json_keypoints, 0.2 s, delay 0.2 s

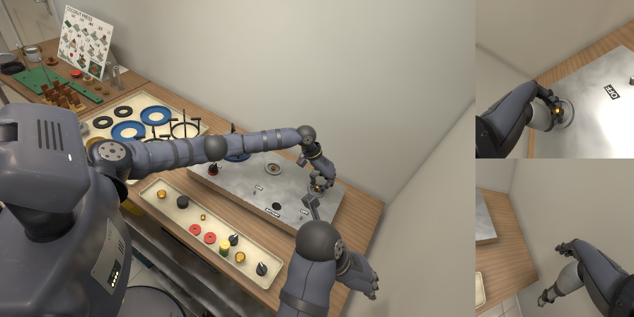R 608 -58 273, 0 0 -100, 100 0 0, 96, tips 15 -12 123, 21 106 124, 4 106 125, -13 107 122, -28 104 102. L 733 356 84, 0 0 -100, -90 44 0, 8, tips 16 -35 124, 24 -58 126, 6 -58 125, -10 -40 58, -21 -40 52. Base. Camera 323 -285 871, 10 70 -71, 99 -6 9
{"right": {"points": [607.8, -58.3, 393.1, 549.7, -58.3, 273.2, 665.7, -58.4, 273.1], "thumb": [15.0, -12.0, 123.1], "index": [21.1, 105.6, 124.2], "middle": [4.0, 106.3, 125.3], "ring": [-12.5, 106.7, 121.6], "little": [-28.1, 104.4, 102.2]}, "left": {"points": [733.1, 355.8, 204.5, 720.6, 362.2, 84.4, 745.9, 349.8, 84.5], "thumb": [15.8, -34.7, 123.9], "index": [23.9, -57.8, 125.8], "middle": [6.0, -58.1, 125.0], "ring": [-9.7, -40.4, 58.1], "little": [-21.2, -40.0, 52.4]}, "base": [0.0, 0.0, 0.000]}

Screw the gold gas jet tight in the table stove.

{"right": {"points": [607.7, -58.6, 393.1, 549.5, -58.7, 273.2, 665.5, -58.7, 273.0]}, "left": {"points": [733.2, 355.9, 205.2, 725.3, 362.2, 85.3, 740.7, 349.4, 85.2], "thumb": [15.1, -49.6, 118.9], "index": [21.9, -48.4, 122.5], "middle": [5.7, -51.6, 122.5], "ring": [-10.4, -41.1, 57.3], "little": [-21.1, -40.6, 51.5]}, "base": [-0.1, 0.0, 0.000]}
